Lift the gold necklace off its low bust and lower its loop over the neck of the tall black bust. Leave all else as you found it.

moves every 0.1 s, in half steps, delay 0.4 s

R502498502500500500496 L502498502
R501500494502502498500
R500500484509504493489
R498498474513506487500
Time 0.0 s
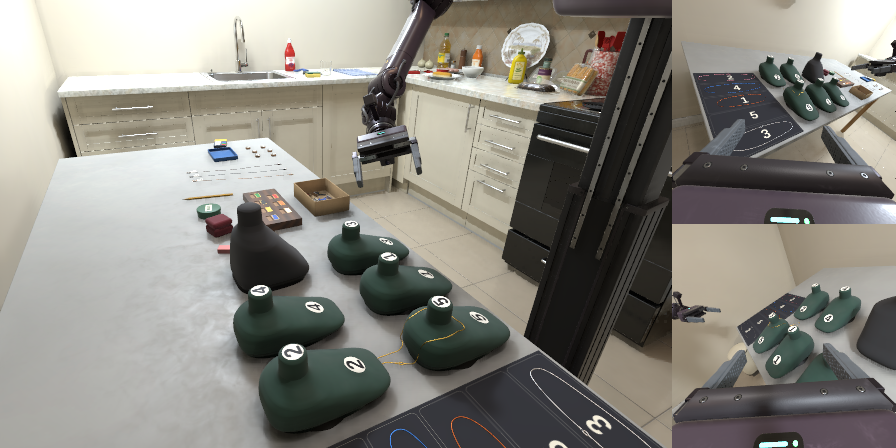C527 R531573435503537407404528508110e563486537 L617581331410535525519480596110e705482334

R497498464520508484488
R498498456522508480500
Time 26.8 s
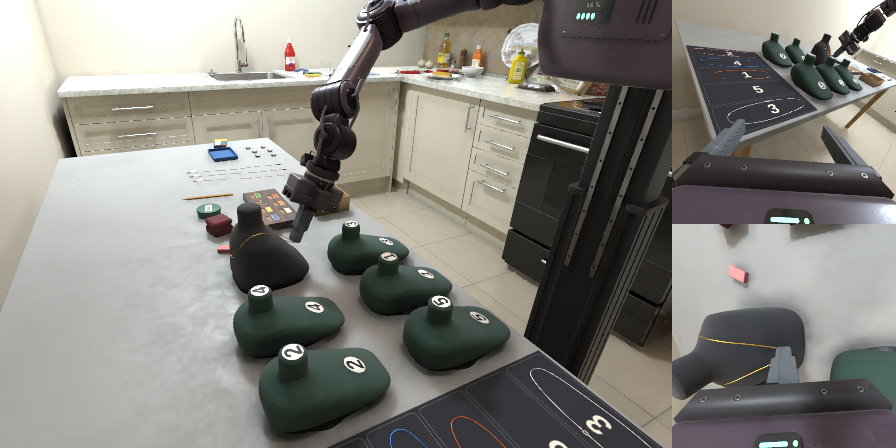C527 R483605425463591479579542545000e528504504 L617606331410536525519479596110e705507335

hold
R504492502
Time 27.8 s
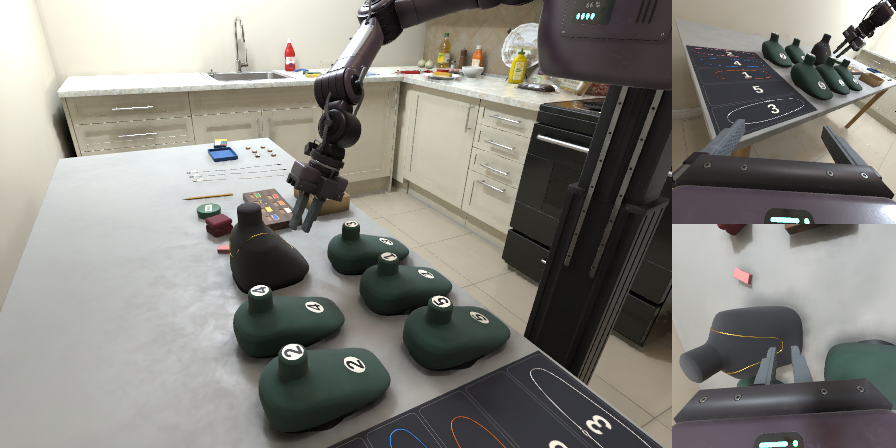C527 R486597427463591479579542545020e529501508 L617606331410535525519479596110e705507335

R511446507
R508464505
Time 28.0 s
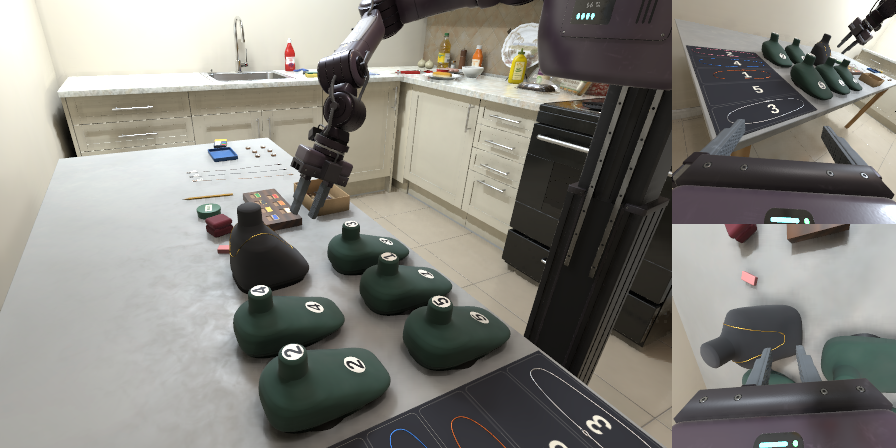C527 R488589428463591479579542545037e530498511 L617606331410535525519479596110e705507335

hold
R502496502
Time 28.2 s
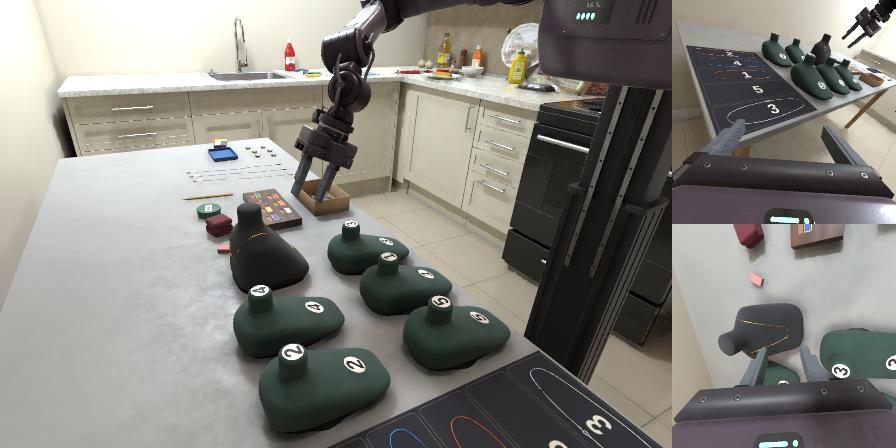C527 R490580429463590479578543545045e530494514 L617606331410535525519479596110e705507335

hold
hold
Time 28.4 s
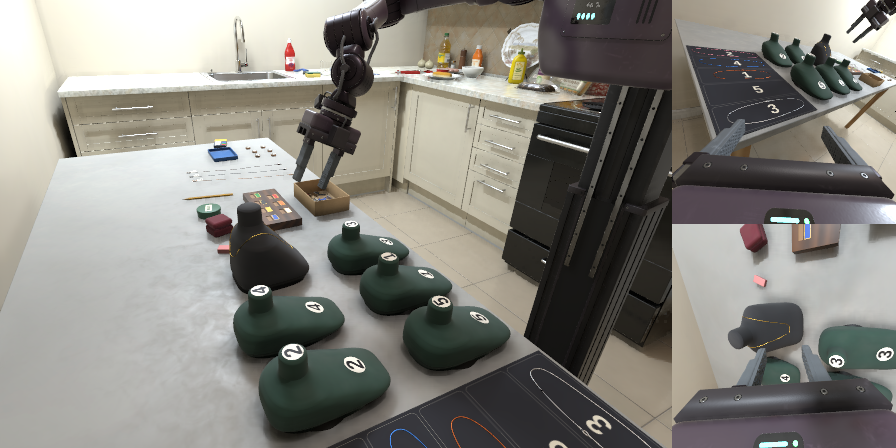C527 R491574429463591479579542545050e531492516 L617606331410535525519479596110e705507335

hold
hold
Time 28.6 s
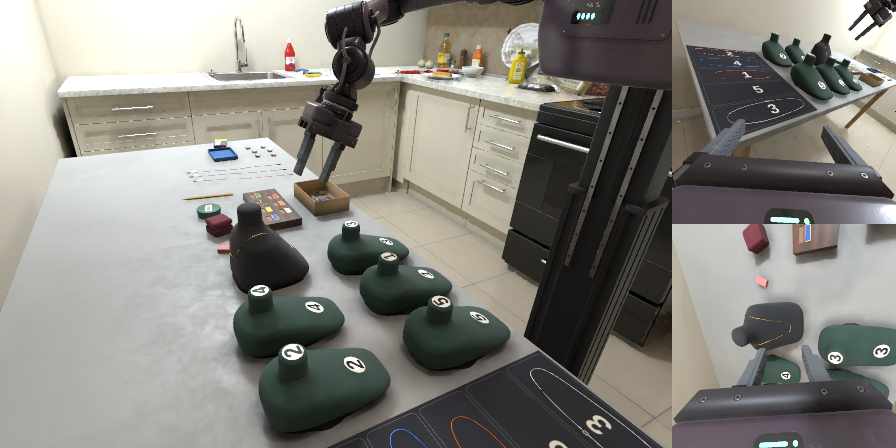C527 R491572430464591479579542545050e531492516 L617606331410536525519479596110e705507335

Re496494496
hold
R500498500
hold
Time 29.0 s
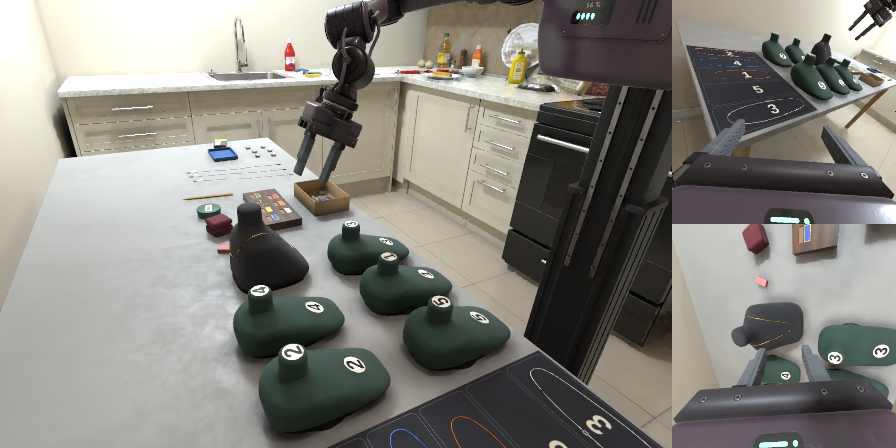C527 R491572430464591479579542545050e531492516 L617606331410536525519479596110e705507335

hold
R502500502
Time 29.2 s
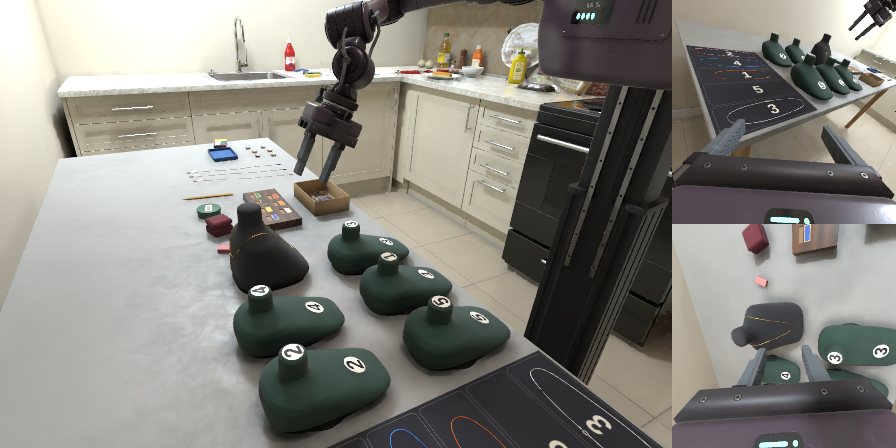C527 R491572430464591479579542545050e531491516 L617606331410536525519479596110e705507335

hold
hold
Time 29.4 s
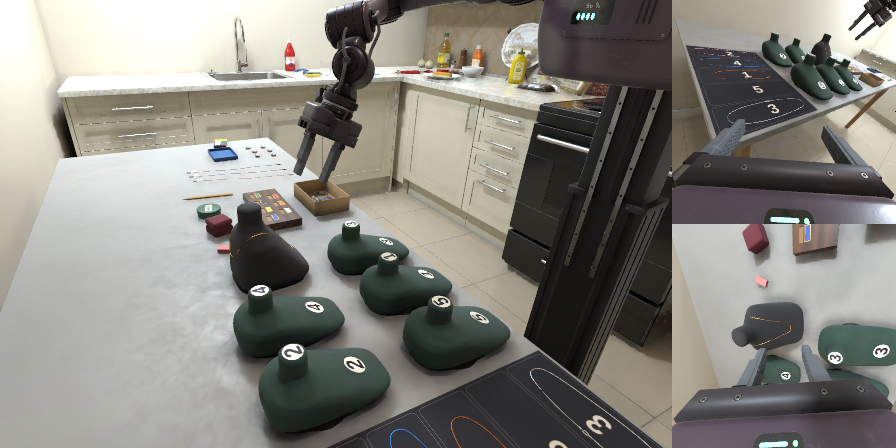C527 R491572429464591479579542545050e531491516 L617606331410536525519479596110e705507335

hold
hold
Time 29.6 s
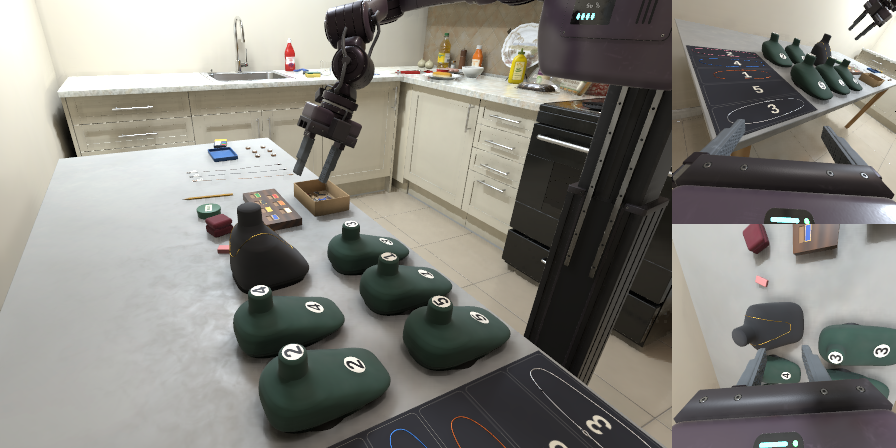C527 R491572429464591479579542545050e530491515 L617606331410536525519479596110e705507335

hold
hold
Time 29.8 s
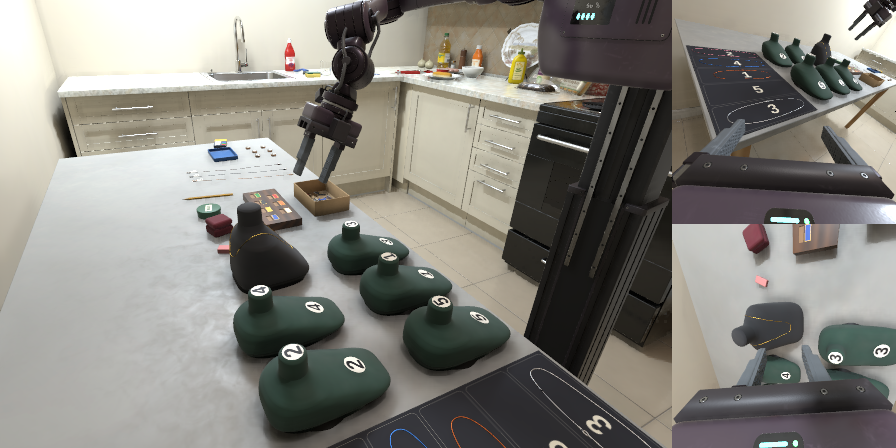C527 R491572429464591479579542545050e530491515 L617606331410536525519479596110e705507335

hold
hold
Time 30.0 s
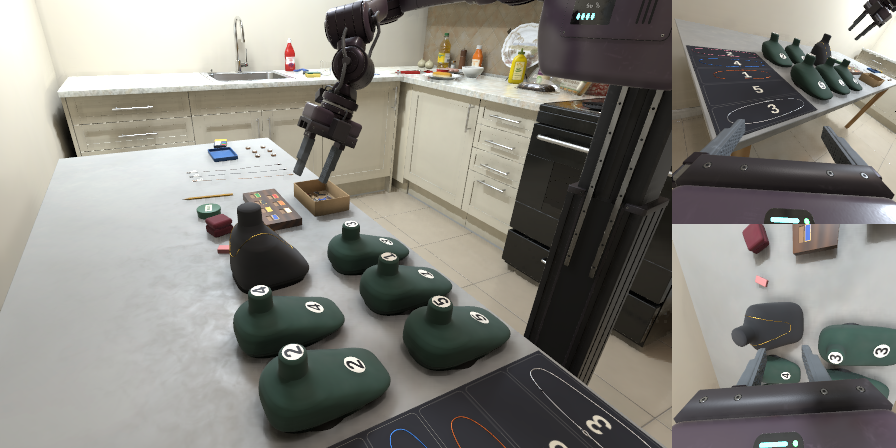C527 R491572429464591479579542545050e531491515 L617606331410536525519479596110e705507335

done
